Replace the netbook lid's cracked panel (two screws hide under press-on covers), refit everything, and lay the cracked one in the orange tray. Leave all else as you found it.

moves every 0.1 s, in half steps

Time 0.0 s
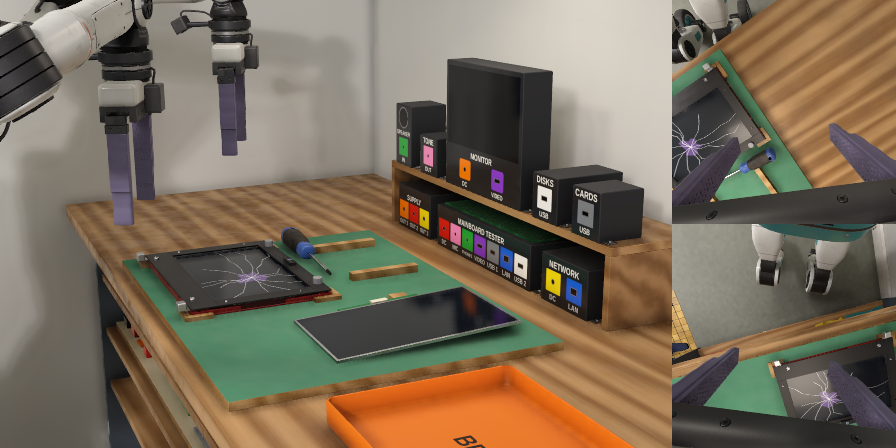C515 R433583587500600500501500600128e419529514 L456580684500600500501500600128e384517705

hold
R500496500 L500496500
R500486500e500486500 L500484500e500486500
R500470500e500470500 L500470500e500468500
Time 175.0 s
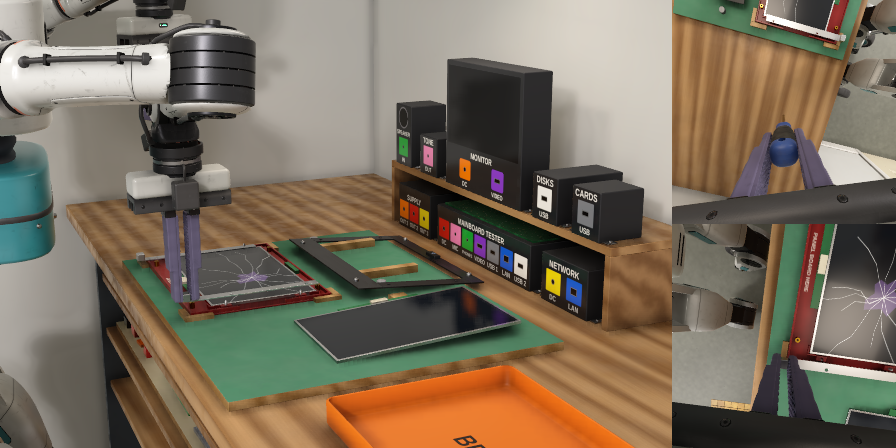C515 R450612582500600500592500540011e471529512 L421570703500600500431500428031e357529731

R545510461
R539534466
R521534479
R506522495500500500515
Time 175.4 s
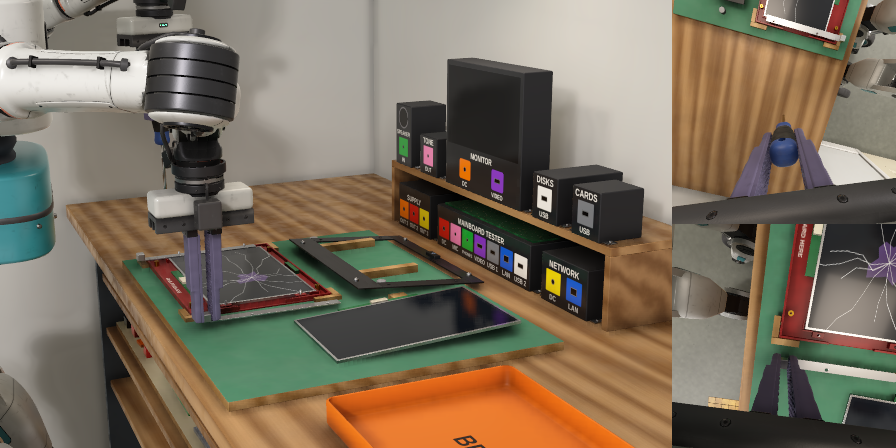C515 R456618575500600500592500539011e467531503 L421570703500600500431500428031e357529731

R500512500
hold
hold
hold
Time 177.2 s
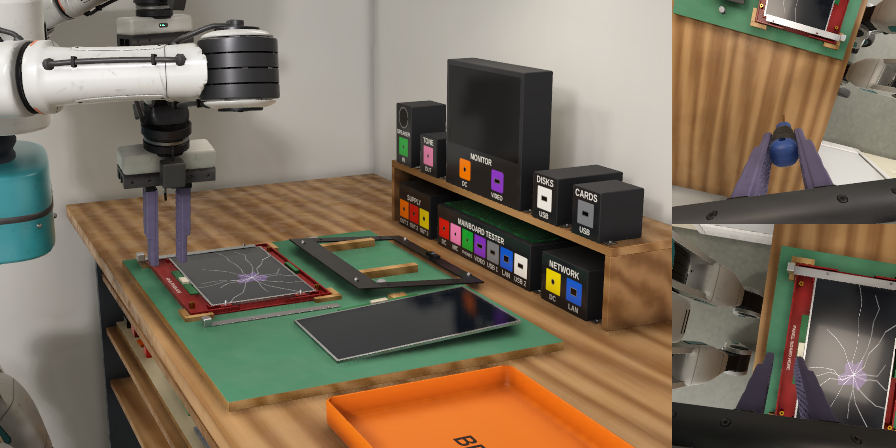C515 R436608614492598519592500540030e475531533 L421570703500600500431500428031e357529731

R451488593515500505500e501504577
R451488593517500507500 Le497500500
R451486593517500507500
R451486593515500505500
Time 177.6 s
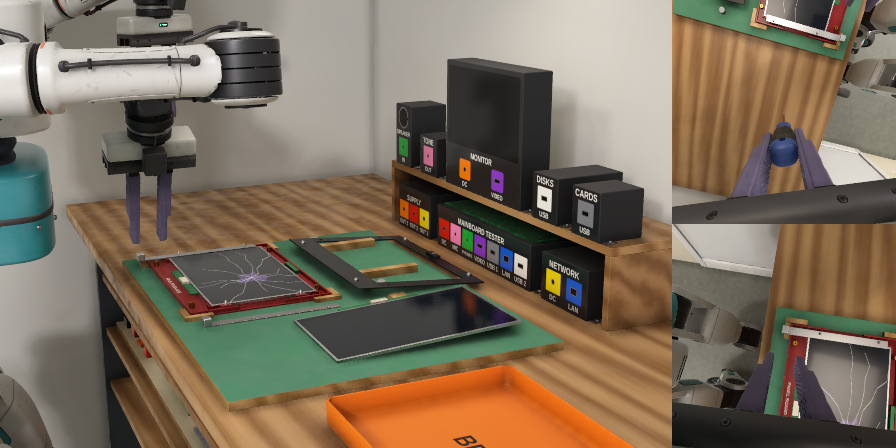C515 R426605635488595529592500539030e475532550 L421570703500600500431500428031e357529731

R454490588514500507500
R471492555
hold
R502500499503500500500
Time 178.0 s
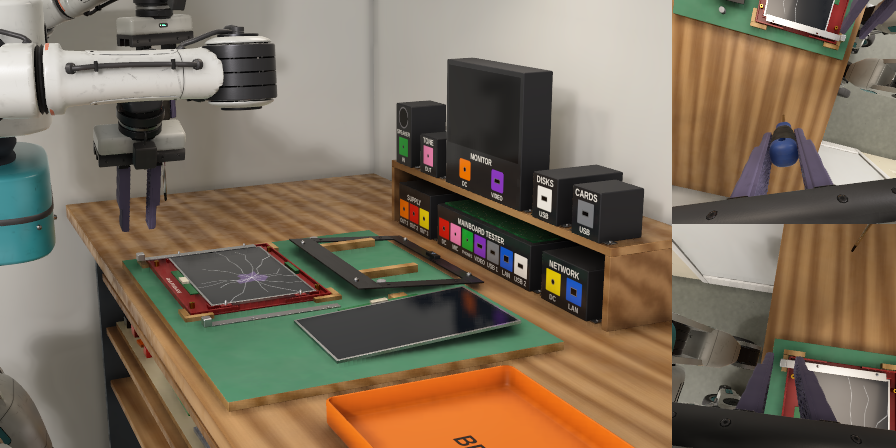C515 R421604645485593534592500539030e472534560 L421570703500600500430500428031e357529731

hold
R500504500
R500522500
R502542499
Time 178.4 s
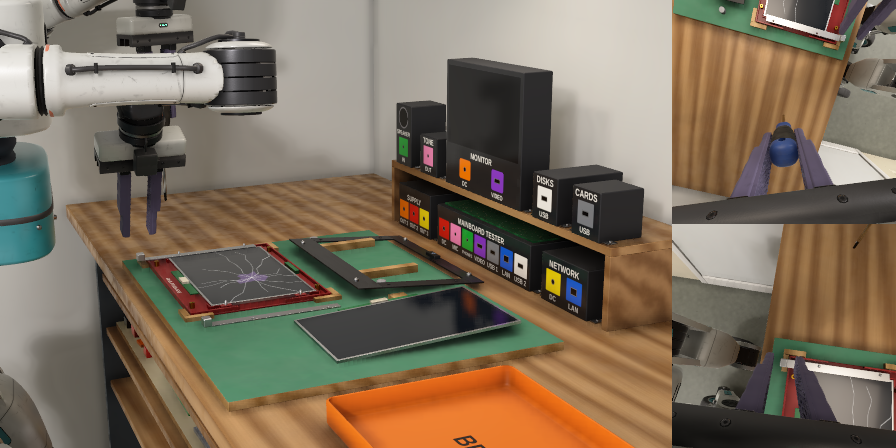C515 R421607645485593534592500539030e473536560 L421570703500600500431500428031e357529731

R503544500
R502538499
R500530500
R500522500
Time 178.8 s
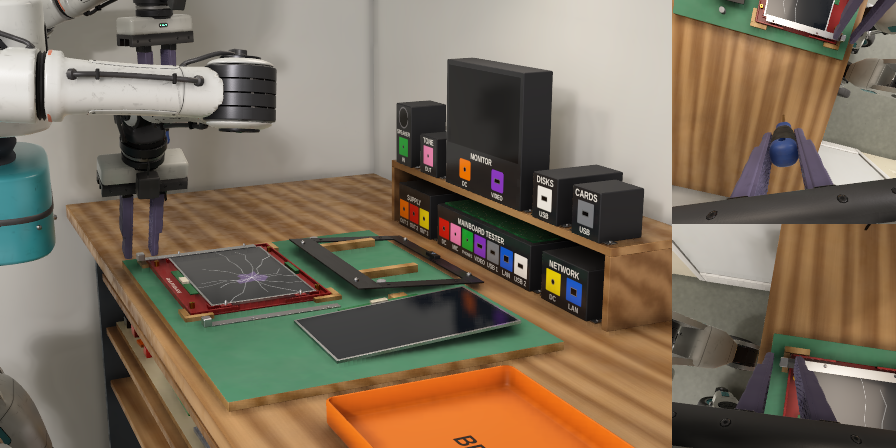C515 R421615645485593534592500540030e472541560 L421570703500600500431500428031e357529731

R500510500
hold
hold
R500500500500500500470
hold
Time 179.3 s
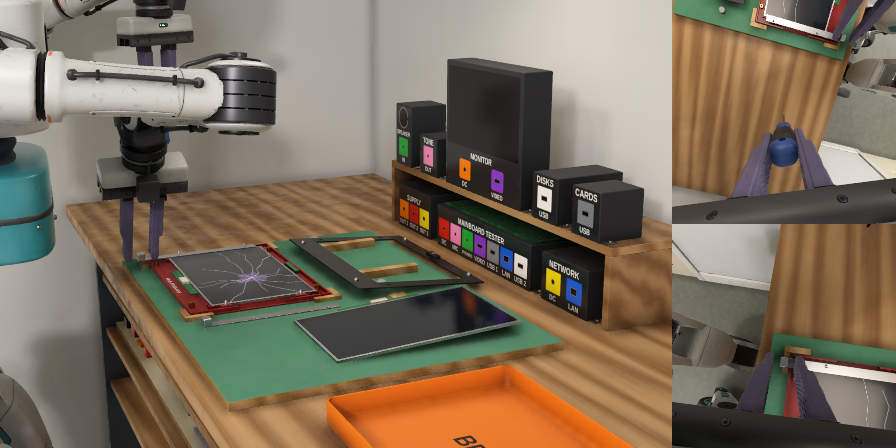C515 R421616645485593534592500539028e472542560 L421570703500600500431500428031e357529731

hold
hold
hold
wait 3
R500488500
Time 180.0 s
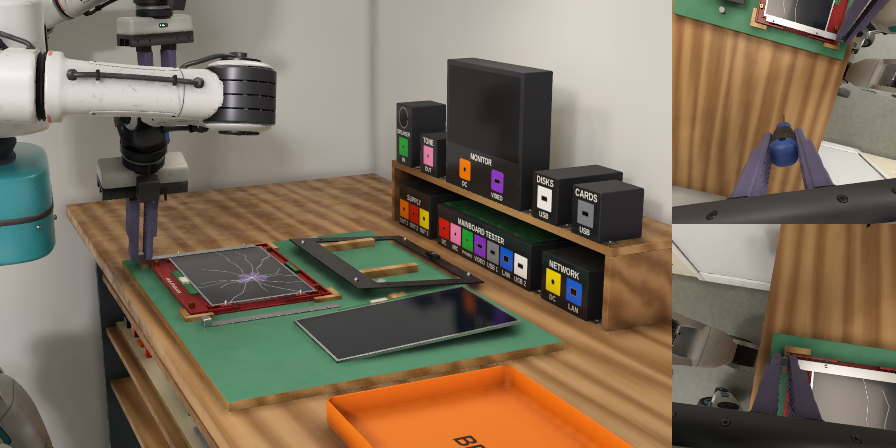C515 R421616645485593534592500539011e472542560 L421570703500600500431500428031e357529731

R500476503
R496472514
R488478529
R481502548
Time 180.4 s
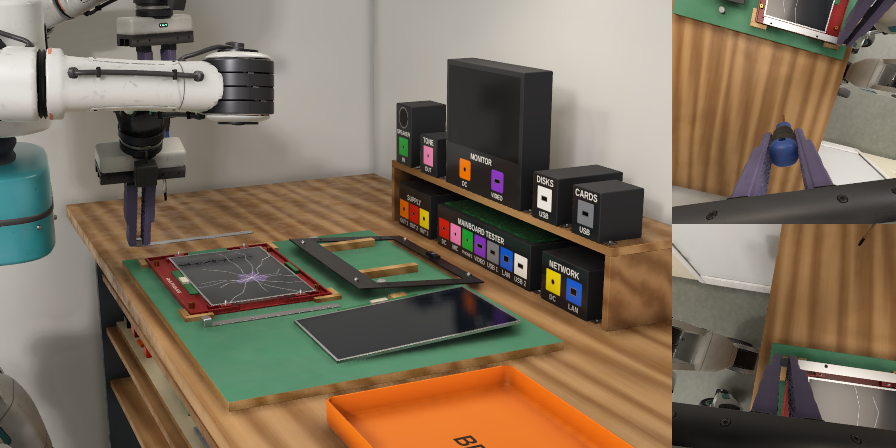C515 R419611650485593534592500540011e471539563 L421570703500600500431500428031e357529731

R477524562e475508562
R481538551e475518551
R488540532
R496534514
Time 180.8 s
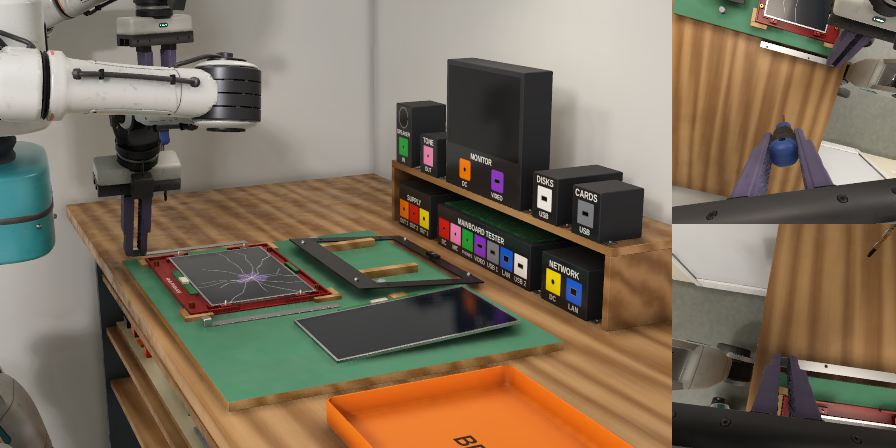C515 R416619659485593534592500540011e467543574 L421570703500600500431500428031e357528731

R500524503502502499515
R500512500
R500502500500500500500
R500500500
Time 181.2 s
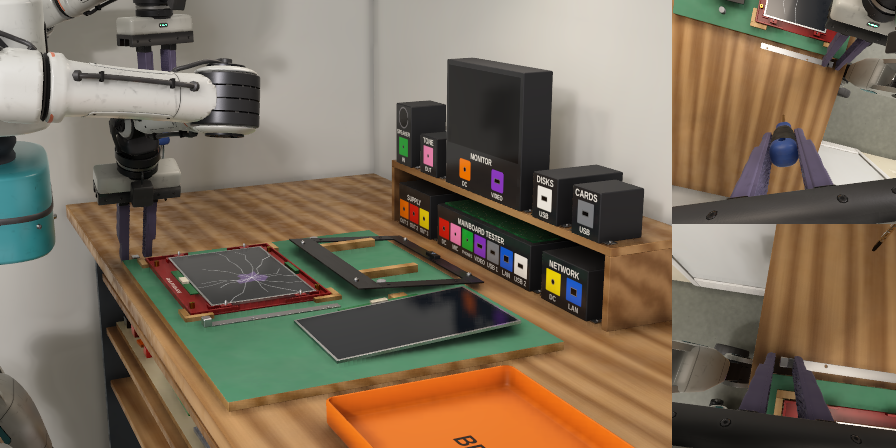C515 R416621659486593534592500539026e466545574 L421570703500600500431500428031e357528731

hold
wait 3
R500488500
R503474497500502500510
R511464485496516498500
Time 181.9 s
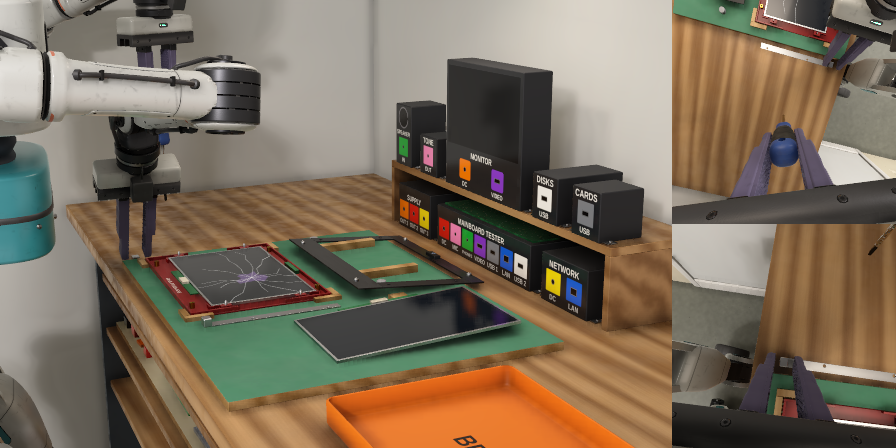C515 R416618659486593535592500538026e466543574 L421570703500600500431500428031e357529731

R522462470492534497500
R534472454487552498500
R542484439483566499500
R544488432482572500500
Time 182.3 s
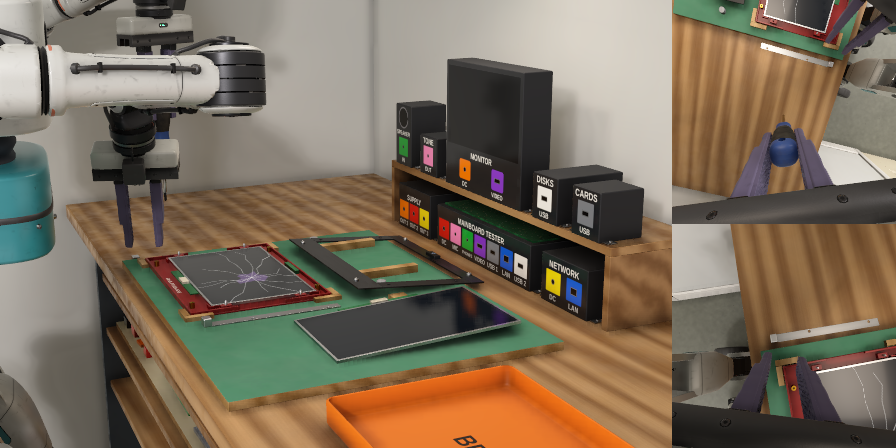C515 R423612649499596529600500502036e469537571 L421570703500600500431500428031e357529731

R544488432483574502500
R541490432483574505500
R540490430482574507500e512484474
R537488430482574510500
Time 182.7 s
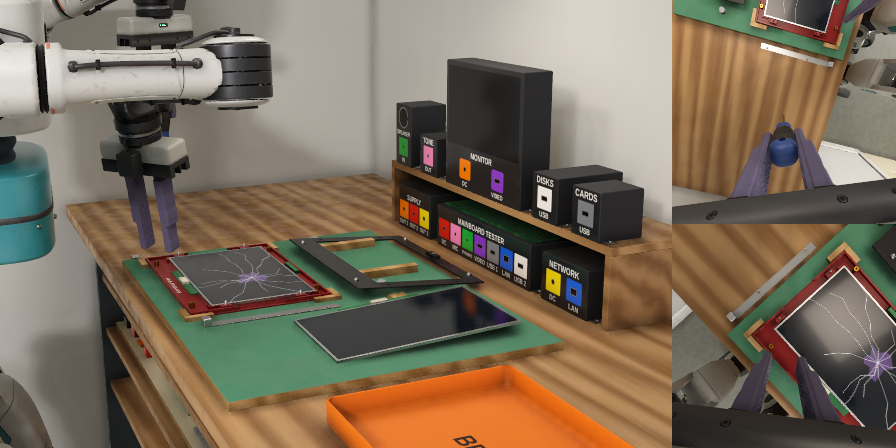C515 R432610634508599514585501447036e471534564 L421570703500600500431500428031e357529731

R537486433484574512500
R536488434488572513500
R531490438491568514500
R517494461492542509500
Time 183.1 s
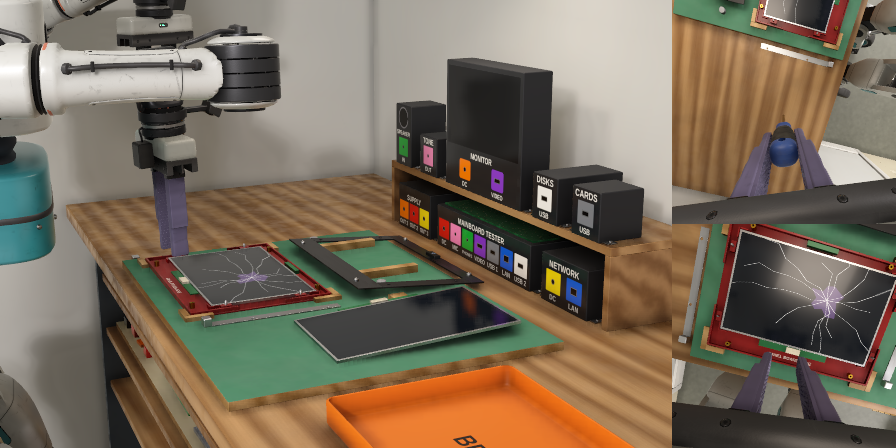C515 R440607619502600502544501410036e474534552 L421570703500600500431500428031e357529731

R505498488
R500500500
hold
R500504500500500500500
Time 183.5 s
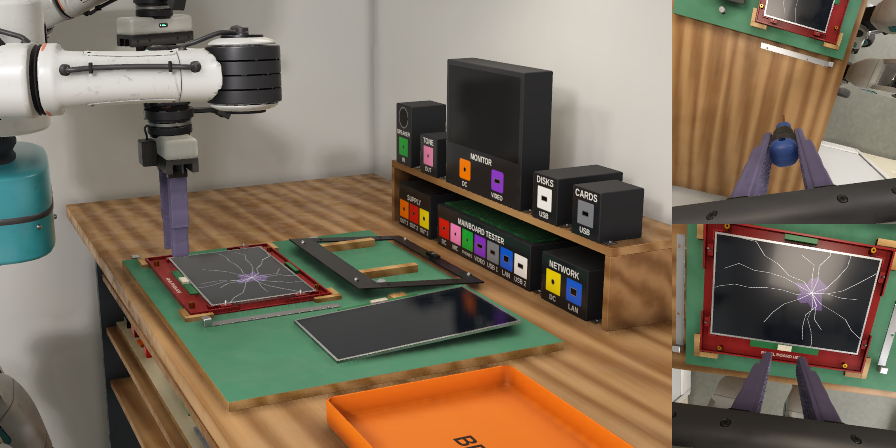C515 R440606617500600500539500408036e474534551 L421570703500600500431500428031e357529731

R500522500
R500542500
R501544502
R498538501
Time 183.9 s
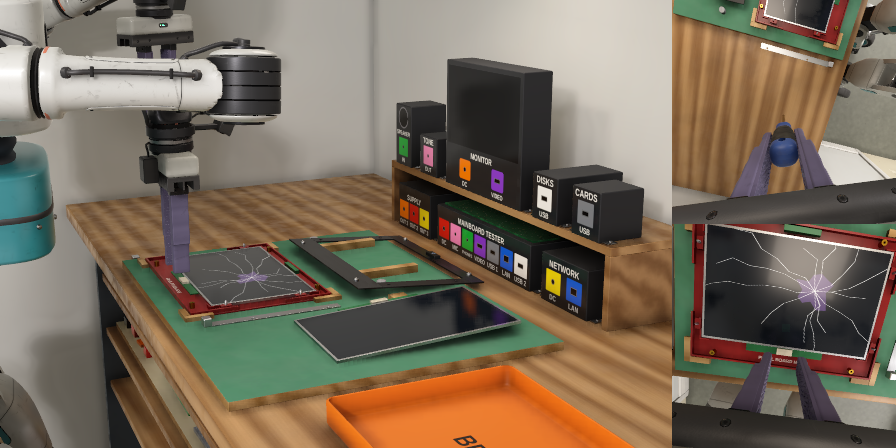C515 R441614617500600500539500408036e474538551 L421570703500600500431500428031e357529731

R500528500
R500520500
R500510500
R500504500
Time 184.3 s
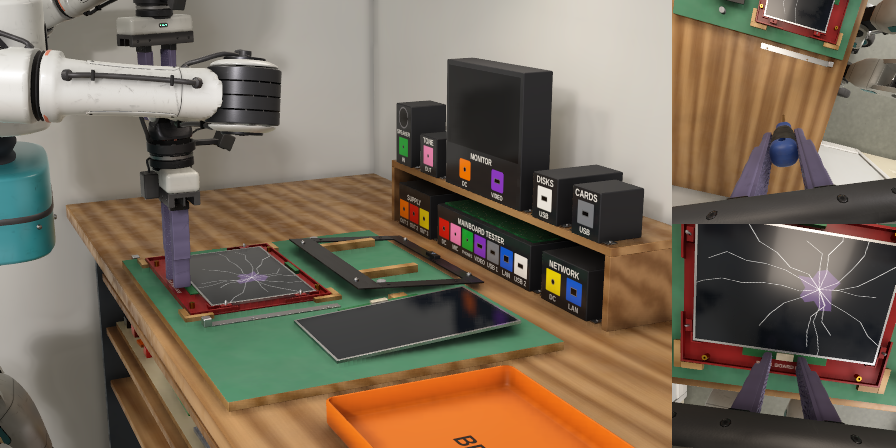C515 R440618617500600500539500408036e474541551 L421570703500600500431500428031e357529731

R501502502500500500464
hold
hold
hold
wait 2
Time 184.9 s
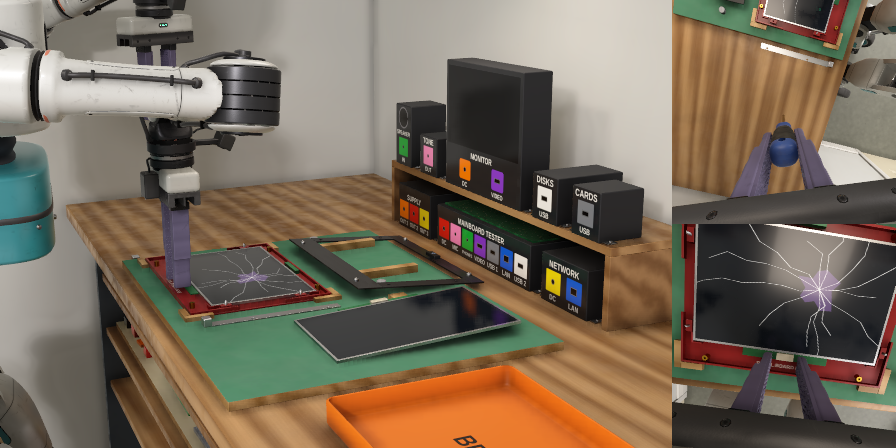C515 R440618618500600500539500408030e474541551 L421570703500600500431500428031e357529731

hold
hold
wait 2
R500490500
R502476496
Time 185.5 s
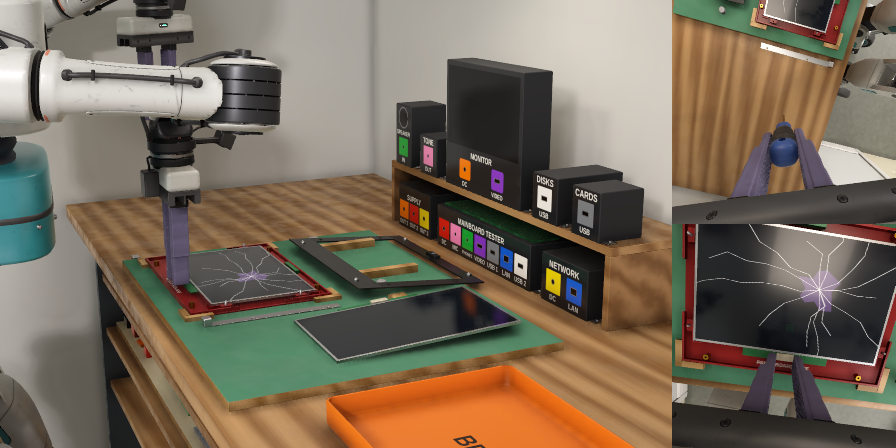C515 R441617617499600499539500408023e474540551 L421570703500600500431500428031e357529731

R514466477
R527466452
R542480429
R551494413
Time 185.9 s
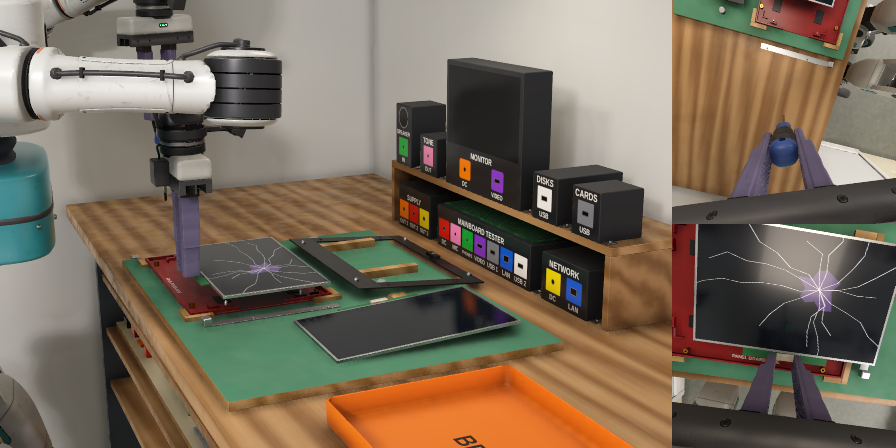C515 R447611605499600500539500408023e475537539 L421570703500600500431500428031e357529731

R553498406e492486385
R553498406e481484387
R554498407
R554500407
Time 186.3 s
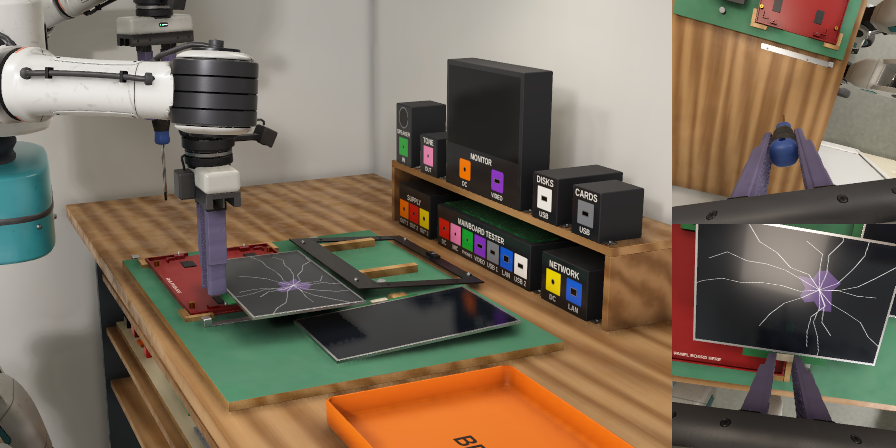C515 R459611584499600500539501408023e471534513 L421570703500600500431500428031e357529731

R553500406
R555498404
R556498406
R554498407
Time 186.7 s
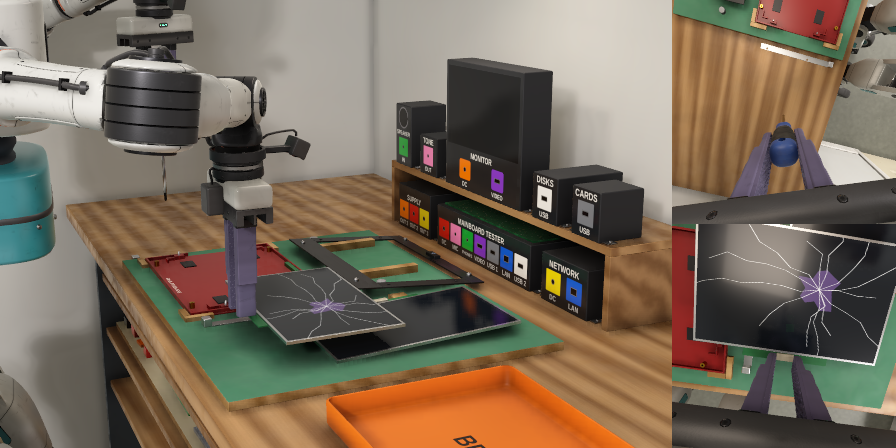C515 R471611563499600500539501408023e459534491 L421570703500600500431500428031e357529731

R554498407
R554498407
R553498406
R553498406
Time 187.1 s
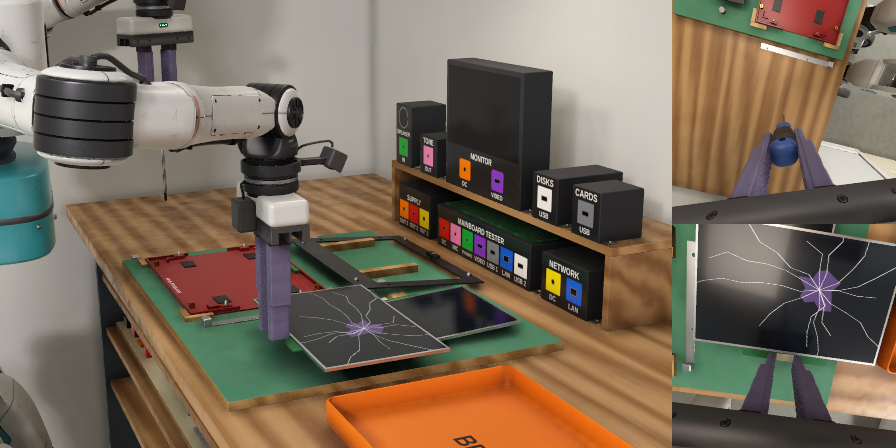C515 R483611541499600500539501408023e447535479 L421570703500600500431500428031e357529731

R554500407
R554500407
R554498407
R554498407
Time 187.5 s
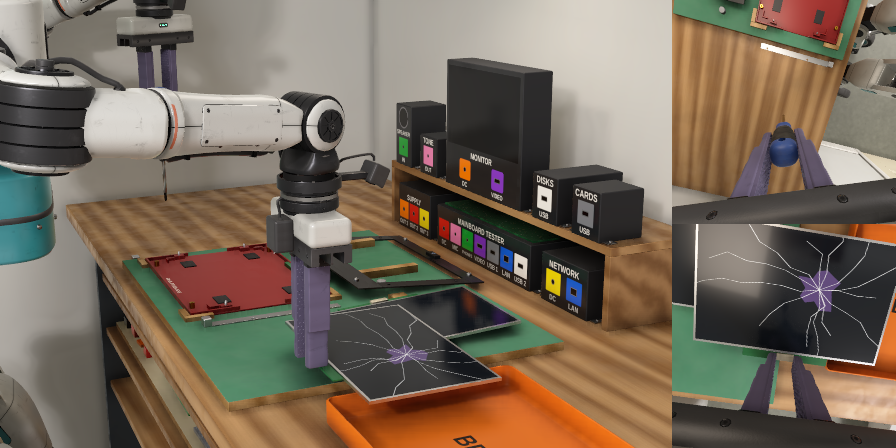C515 R495611520499600500539501408023e439535473 L421570703500600500431500428031e357529731

R554498407
R553498406
R554498407e497494497
R554498407e507492502
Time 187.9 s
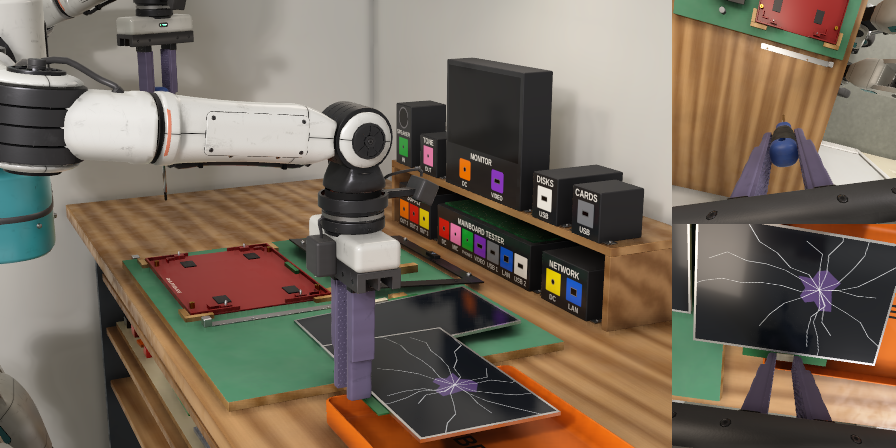C515 R506611499499600500539501408023e437534472 L421570703500600500431500428031e357528731

R556498409e515498508
R556498406e522502513
R556496406e531500521
R551498413e536498527
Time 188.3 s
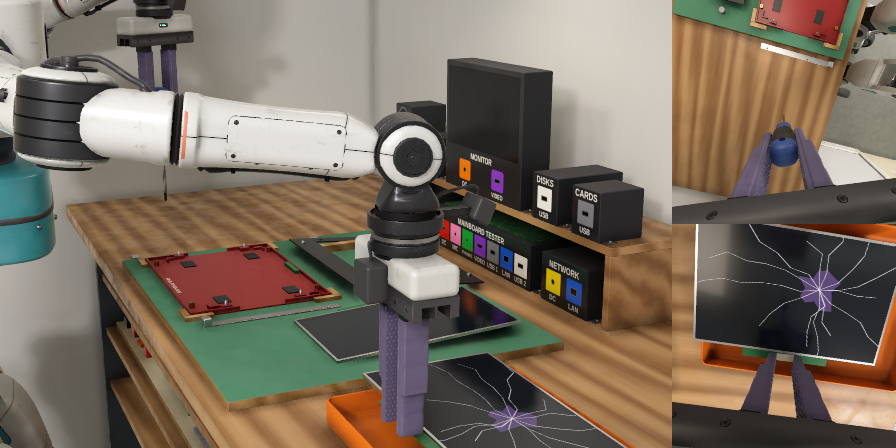C515 R518611478499600501539501408023e443534476 L421570703500600500430500428031e357529731

R532498448
hold
hold
R501498502500500497500
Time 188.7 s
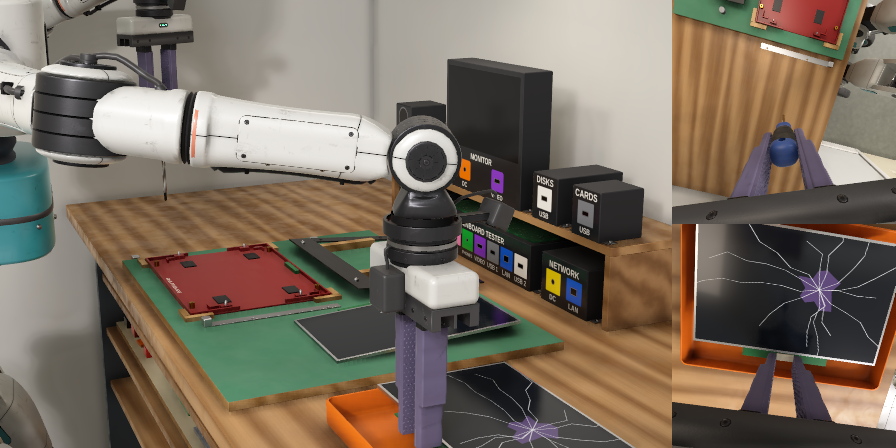C515 R520611474499600500539500408023e446534478 L421570703500600500431500428031e357529731

hold
R501502502
R501518502
R501536502502502499500
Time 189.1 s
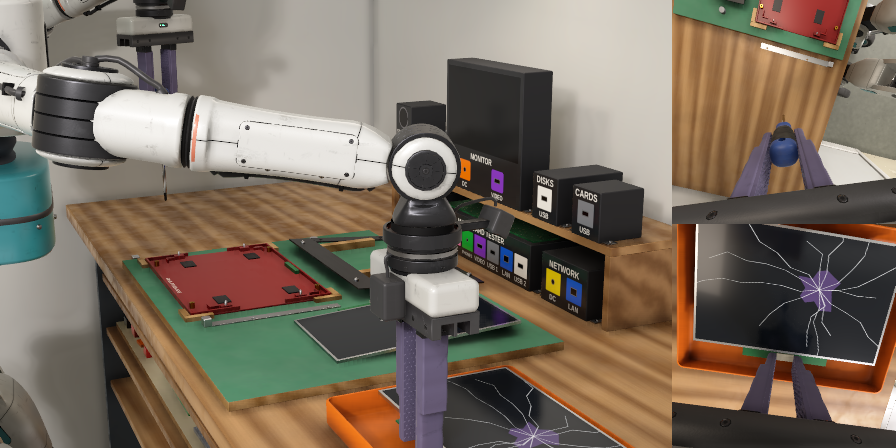C515 R521614474500600500539500408023e447535479 L421570703500600500431500428031e357529731

R501538502
R501530502500500497500
R501522502
R500518500502500499513
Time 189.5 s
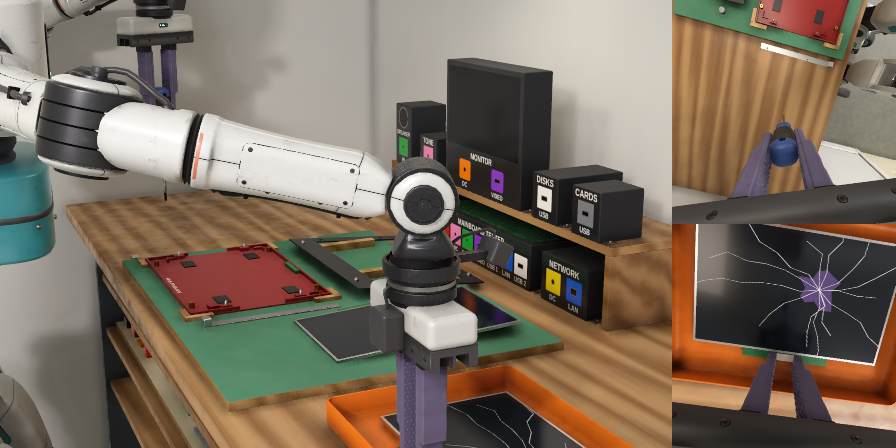C515 R521621474500600500538500408023e447537479 L421570703500600500431500428031e357529731

hold
R501502502
R500500500
hold
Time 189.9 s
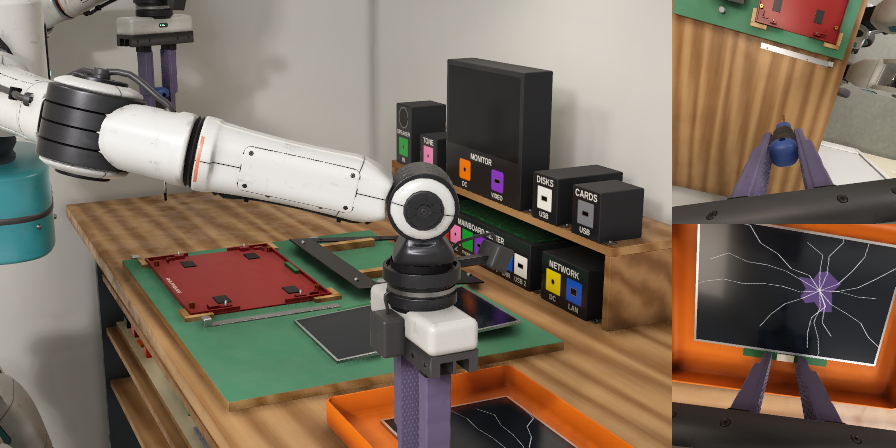C515 R521621474501600501538500408036e448537479 L421570703500600500431500428031e357529731

hold
hold
hold
R500488500
R500474503
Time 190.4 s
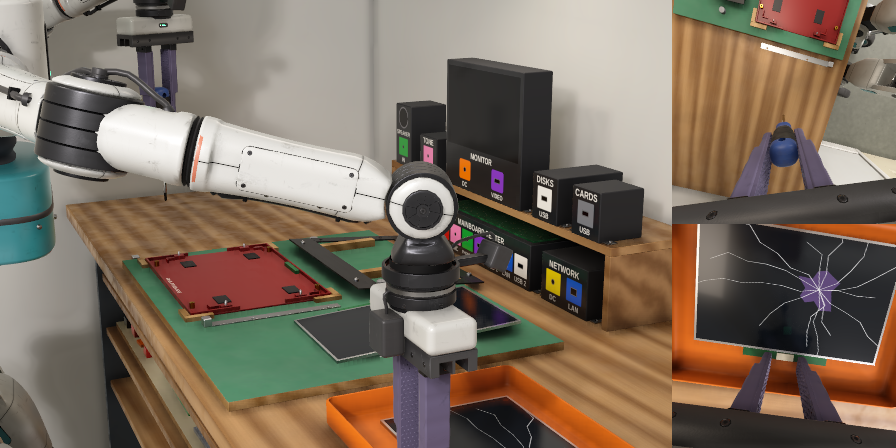C515 R521620474501600501538500408036e447537479 L421570703500600500431500428031e357529731

R499462517498494501500
R498458534498486501500
R494470563499476498500
R493486589499466498500
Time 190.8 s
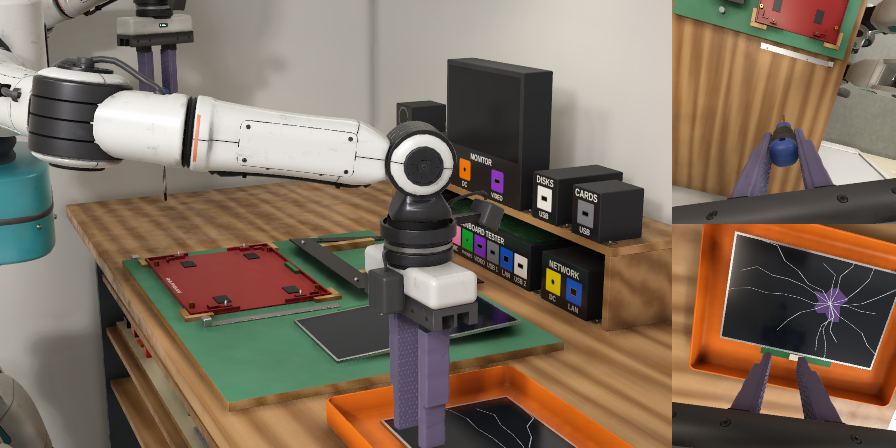C515 R520613482501600500548499412036e445535478 L421570703500600500431500428031e357529731

R493494602500462500500
R493494604500460500500
R492494603500460500500
R493494602500462500500e526492520
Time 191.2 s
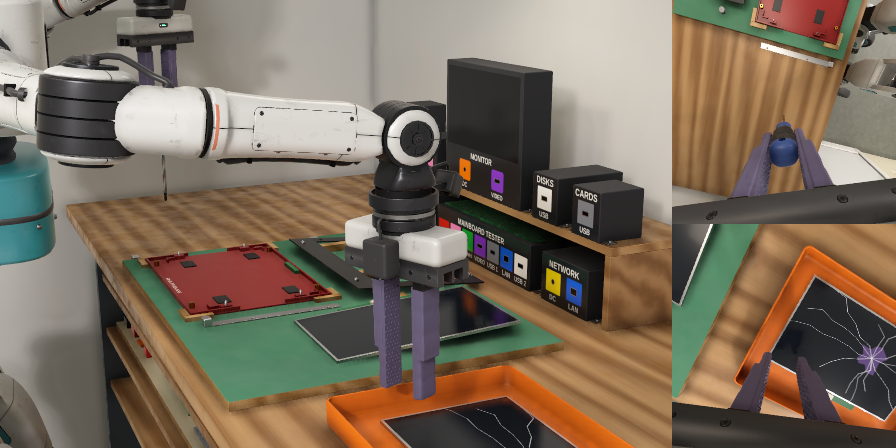C515 R519611505502600499572498431036e448534480 L421570703500600500431500428031e357529731

R493496602500462500500e530492525
R492496603500462500500e531496529
R492494603500462500500e530498535
R493492602500460500500e533494538
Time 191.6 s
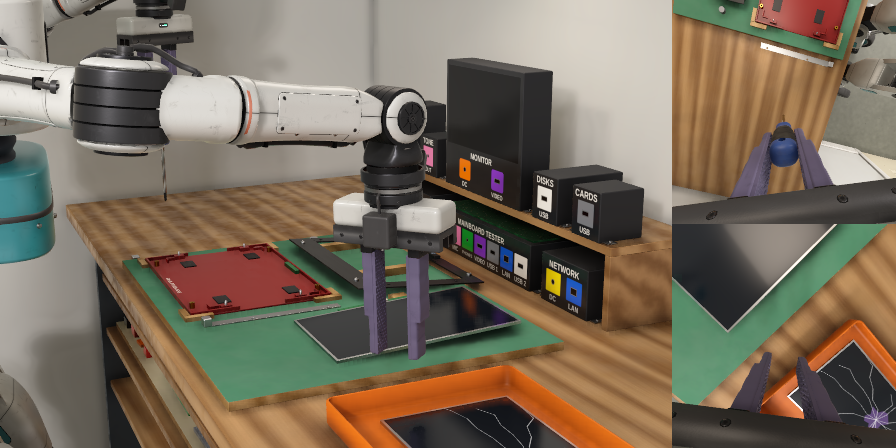C515 R518610528503600499589497455036e455533486 L421570703500600500431500428031e357529731

R493494602500460500500
R493494602502462499500
R492496603502462499500
R492494603500462500500
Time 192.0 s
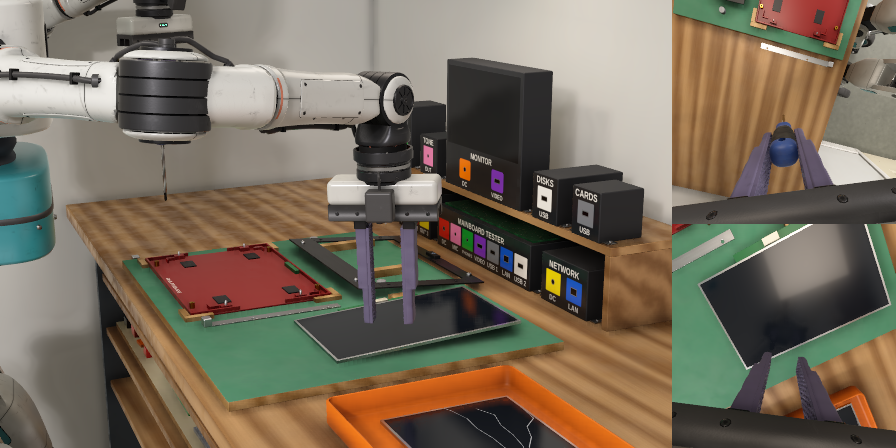C515 R516609551504600500599496484036e463532497 L421570703500600500431500428031e357529731

R493494602500462500500
R493494602502462499500
R492494603502460499500
R493494602500460497500e526496573
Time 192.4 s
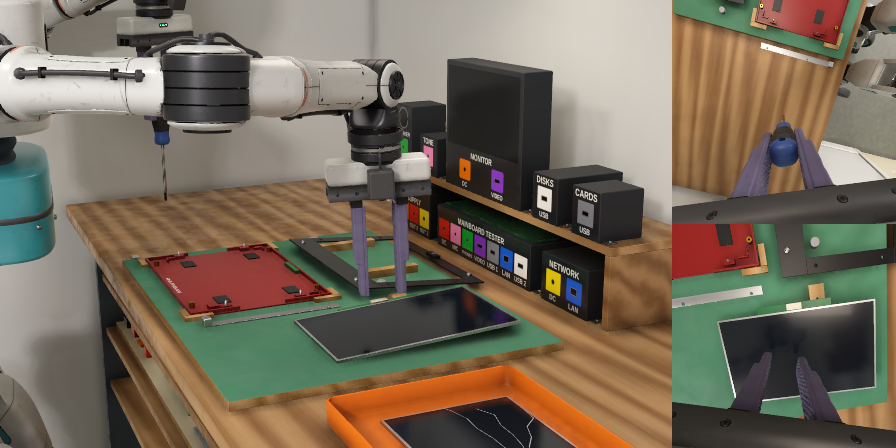C515 R515607574504600501599496514036e470533511 L421570703500600500431500428031e357529731

R493494602500462497500e523490578
R492494594502466499500
R495498558502478499500
R500498518
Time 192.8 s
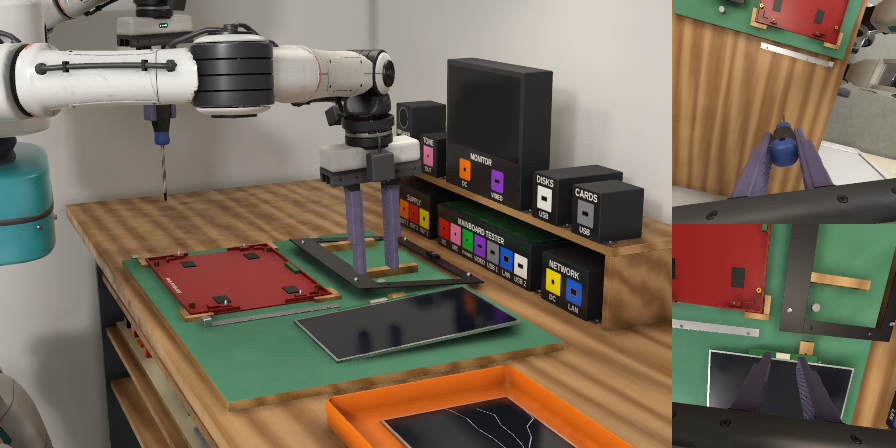C515 R513606593505600501592495538036e474531526 L421570704500600500431500428031e357529731

hold
R500500500
R500504500
R502522499
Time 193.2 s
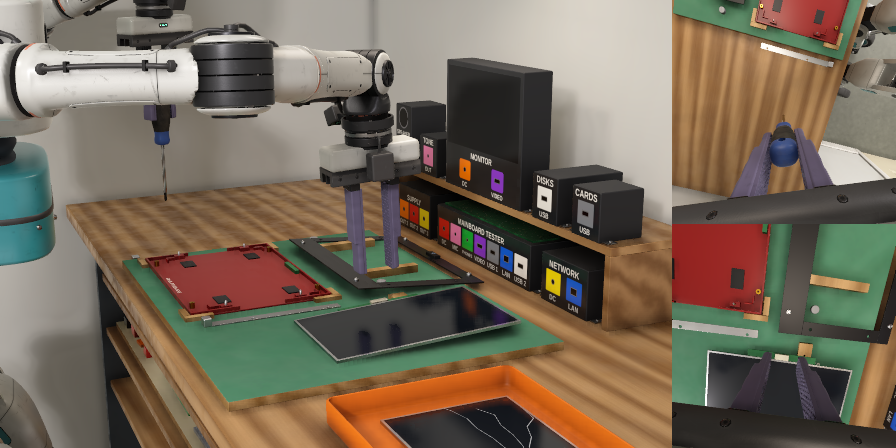C515 R513606593505600502592494538036e474532526 L421570703500600500431500428031e357529731

R502540499
R500544500
R500536500
R499528498
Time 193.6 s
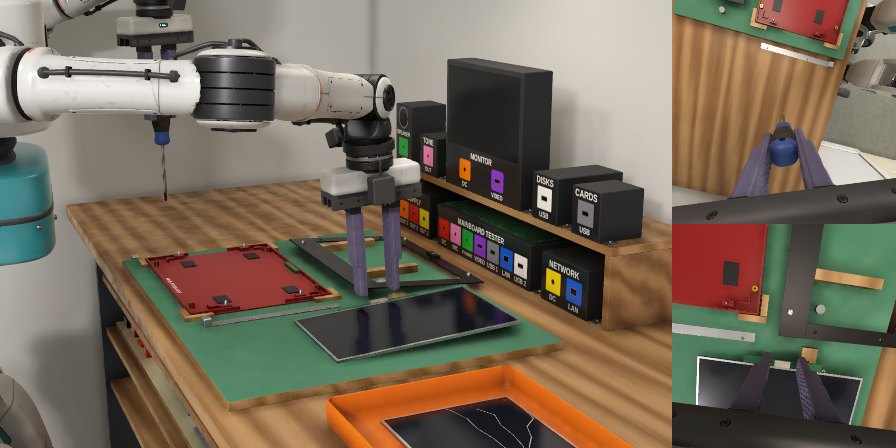C515 R514615593505600502592495538036e474536526 L421570703500600500431500428031e357529731

R500520500
R500512500
hold
R499500498501500502464
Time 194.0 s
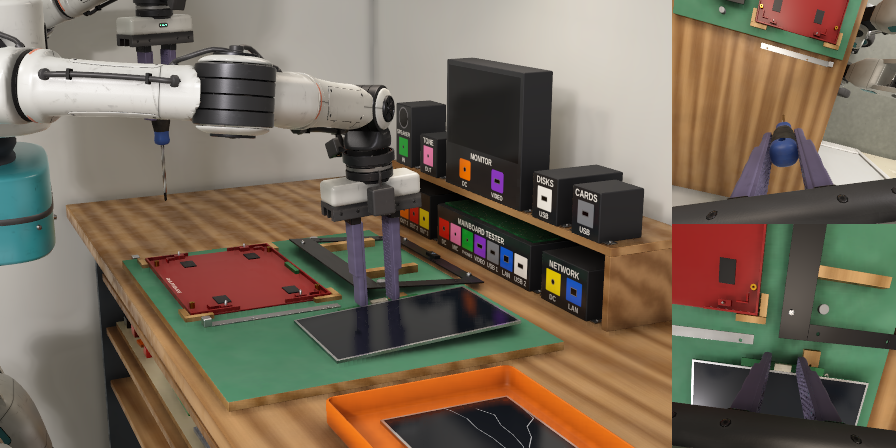C515 R514618593505600502592494538036e474537527 L421570703500600500431500428031e357529731

hold
R500500500
hold
hold
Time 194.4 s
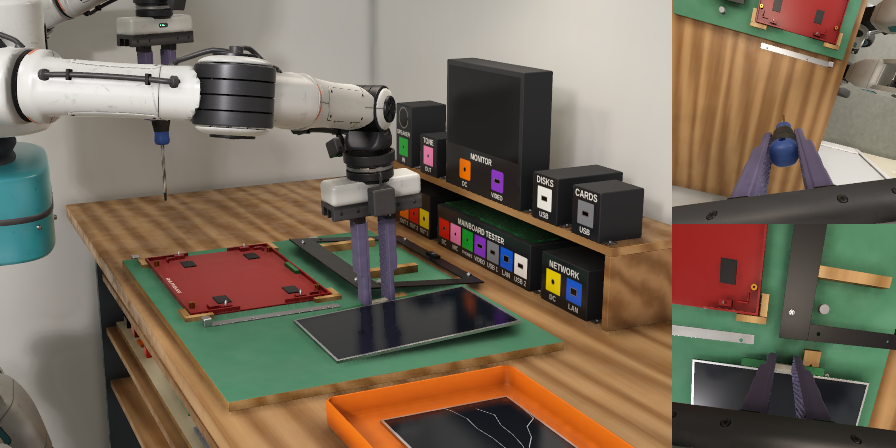C515 R514618593505600503592495538023e474537526 L421570703500600500431500428031e357529731

hold
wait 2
R500488500
R498474501
R493456504499494498500
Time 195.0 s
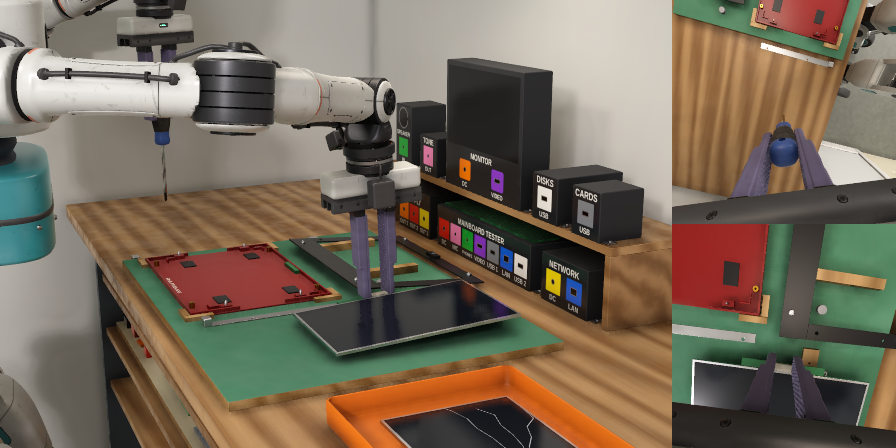C515 R513614593504600503592495539023e474536526 L421570703500600500431500428031e357529731

R477446507497484500500
R444464517497466500500
R413492528498446501500
R397506534497436503500
